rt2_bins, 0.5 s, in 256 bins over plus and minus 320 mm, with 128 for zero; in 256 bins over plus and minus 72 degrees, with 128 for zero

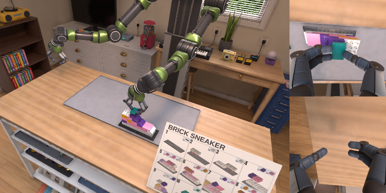R 530 -701 976, 1 -3 -100, -20 98 -3, 47, tips 0 -33 130, 12 32 131, -12 31 131. L 709 29 987, 0 -3 -100, -2 -100 3, 21, tips 0 19 130, 12 -19 131, -12 -19 131. Base. Camera 1368 353 1662, -73 -30 -61, -44 90 8

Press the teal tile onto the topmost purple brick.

0 128 128 128 128 128 128 159 128 128 128 128 128 128 128 128 128 128 128 125 127 128 128 243 128 128 128 128 128 128 128 128 128 128 128 128
